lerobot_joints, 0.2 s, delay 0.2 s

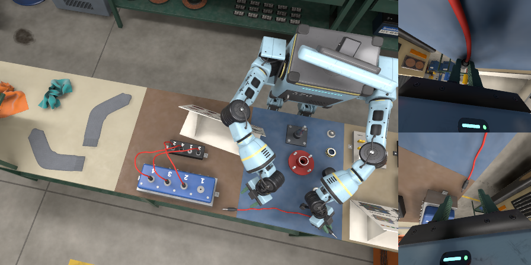R joints 122 23 -115 75 82 -77 -80, 637 -217 131, 28 -29 -91, 72 69 0, 62. L joints 105 3 -123 52 62 -77 -63, 676 193 16, 41 59 -69, -82 58 0, 17. Torso joints 461. Base. Camera 843 -390 1410, -35 -8 -93, -22 98 -1
{"right_j1.pos": 122.1, "right_j2.pos": 22.9, "right_j3.pos": -114.7, "right_j4.pos": 75.4, "right_j5.pos": 82.0, "right_j6.pos": -77.3, "right_j7.pos": -80.0, "right_grip.pos": 56, "left_j1.pos": 105.5, "left_j2.pos": 3.1, "left_j3.pos": -123.4, "left_j4.pos": 51.7, "left_j5.pos": 62.4, "left_j6.pos": -77.2, "left_j7.pos": -62.7, "left_grip.pos": 15, "t1.pos": 461.2, "forward.pos": 0.0, "left.pos": 0.0, "turn_left.pos": 0.0}

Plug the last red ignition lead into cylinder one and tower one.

{"right_j1.pos": 122.1, "right_j2.pos": 22.9, "right_j3.pos": -114.7, "right_j4.pos": 75.4, "right_j5.pos": 82.0, "right_j6.pos": -77.3, "right_j7.pos": -80.0, "right_grip.pos": 56, "left_j1.pos": 106.1, "left_j2.pos": 3.4, "left_j3.pos": -123.1, "left_j4.pos": 52.8, "left_j5.pos": 62.6, "left_j6.pos": -78.3, "left_j7.pos": -62.0, "left_grip.pos": 0, "t1.pos": 461.1, "forward.pos": 0.0, "left.pos": -0.1, "turn_left.pos": 0.0}
